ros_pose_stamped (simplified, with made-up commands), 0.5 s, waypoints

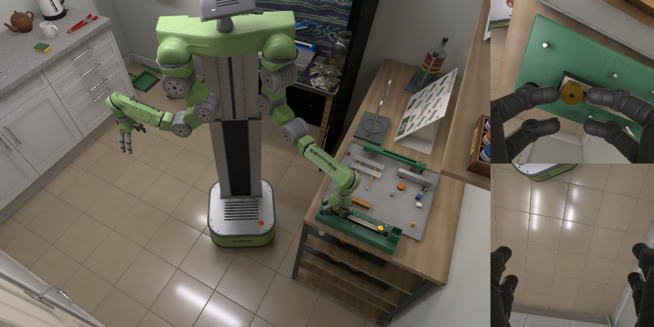R 22 -514 143, 0 0 -100, 95 -31 0, 126, tips 18 -74 147, 18 74 147, -18 74 147, -18 -74 147. L 436 440 75, 0 -1 -100, 15 99 0, 25, tips 18 21 131, 18 -20 130, -18 -20 131, -18 20 130. Base. Camera 1136 77 1341, -62 -2 -79, 2 100 -4
right_pose: {position: {x: 0.0217, y: -0.5139, z: 0.1432}, orientation: {x: -0.809, y: -0.588, z: -0.001, w: 0.000}}
right_gripper: {position: 0.1261}
right_thumb: {thumb_x: 0.0184, thumb_y: -0.0739, thumb_z: 0.1467}
right_index: {index_x: 0.0184, index_y: 0.0737, index_z: 0.1467}
right_middle: {middle_x: -0.0184, middle_y: 0.0737, middle_z: 0.1467}
right_ring: {ring_x: -0.0184, ring_y: -0.0737, ring_z: 0.1467}
left_pose: {position: {x: 0.4359, y: 0.4395, z: 0.0749}, orientation: {x: 0.074, y: 0.997, z: -0.003, w: 0.002}}
left_gripper: {position: 0.0252}
left_thumb: {thumb_x: 0.0182, thumb_y: 0.0208, thumb_z: 0.1308}
left_index: {index_x: 0.0184, index_y: -0.0204, index_z: 0.1304}
left_middle: {middle_x: -0.0184, middle_y: -0.0200, middle_z: 0.1305}
left_ring: {ring_x: -0.0184, ring_y: 0.0201, ring_z: 0.1304}
base: {forward: 0.0000, left: 0.0000, turn_left: 0.000}

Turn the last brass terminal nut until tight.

right_pose: {position: {x: 0.0217, y: -0.5144, z: 0.1429}, orientation: {x: -0.808, y: -0.589, z: -0.003, w: 0.000}}
right_ring: {ring_x: -0.0184, ring_y: -0.0736, ring_z: 0.1467}
left_pose: {position: {x: 0.4358, y: 0.4393, z: 0.0724}, orientation: {x: 0.075, y: 0.997, z: 0.000, w: 0.000}}
left_gripper: {position: 0.0148}
left_thumb: {thumb_x: 0.0182, thumb_y: 0.0150, thumb_z: 0.1310}
left_index: {index_x: 0.0184, index_y: -0.0154, index_z: 0.1304}
left_middle: {middle_x: -0.0184, middle_y: -0.0152, middle_z: 0.1306}
left_ring: {ring_x: -0.0184, ring_y: 0.0155, ring_z: 0.1305}
base: {forward: 0.0001, left: -0.0001, turn_left: 0.000}
